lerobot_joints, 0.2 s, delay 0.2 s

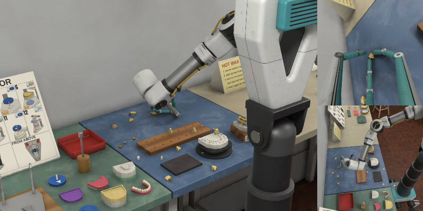R joints 68 6 -125 57 48 -79 -41, 701 -205 15, 36 -65 -67, -33 58 -74, 26, tips 0 -20 199, 17 8 199, -17 8 199. Torso joints 515. Base. Camera -753 878 869, 74 -52 -42, -58 -82 -1
{"j1.pos": 67.6, "j2.pos": 6.2, "j3.pos": -125.0, "j4.pos": 56.5, "j5.pos": 47.7, "j6.pos": -79.0, "j7.pos": -41.5, "grip.pos": 15, "thumb_x.pos": 0.0, "thumb_y.pos": -20.1, "thumb_z.pos": 199.5, "index_x.pos": 17.4, "index_y.pos": 7.9, "index_z.pos": 198.8, "middle_x.pos": -16.7, "middle_y.pos": 7.8, "middle_z.pos": 198.7, "t1.pos": 515.4, "forward.pos": 0.0, "left.pos": 0.0, "turn_left.pos": 0.0}

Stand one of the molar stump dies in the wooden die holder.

{"j1.pos": 67.5, "j2.pos": 6.2, "j3.pos": -125.0, "j4.pos": 56.3, "j5.pos": 47.7, "j6.pos": -78.7, "j7.pos": -41.6, "grip.pos": 9, "thumb_x.pos": 0.0, "thumb_y.pos": -13.5, "thumb_z.pos": 199.5, "index_x.pos": 11.6, "index_y.pos": 6.3, "index_z.pos": 199.3, "middle_x.pos": -12.3, "middle_y.pos": 7.4, "middle_z.pos": 199.0, "t1.pos": 515.3, "forward.pos": 0.0, "left.pos": 0.0, "turn_left.pos": 0.0}
